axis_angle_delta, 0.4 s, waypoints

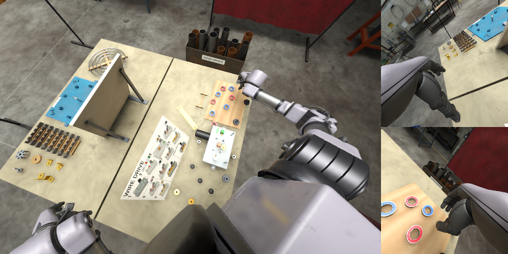R 389 -649 105, 0 0 -100, 69 -72 0, 33, tips 15 23 124, 23 71 125, 5 71 125, -11 40 66, -27 37 59. L 380 393 288, 0 0 -100, -78 -63 0, 96, tips 15 12 123, 26 -105 124, 5 -106 125, -16 -106 122, -40 -102 103. Base. Camera 199 -34 842, 24 -21 -95, -66 -75 0

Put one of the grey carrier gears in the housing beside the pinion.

right position: -6.1 -8.8 -4.1; rotation: 0.01 0.02 -1.00 13.9; gripper: 3.3; thumb: 0.0 0.0 0.0; index: 0.0 0.0 0.0; middle: 0.0 0.0 0.0; ring: 0.0 0.0 -0.1; little: 0.0 0.0 0.0
left position: 0.0 0.0 0.0; rotation: 0.25 0.67 -0.70 0.1
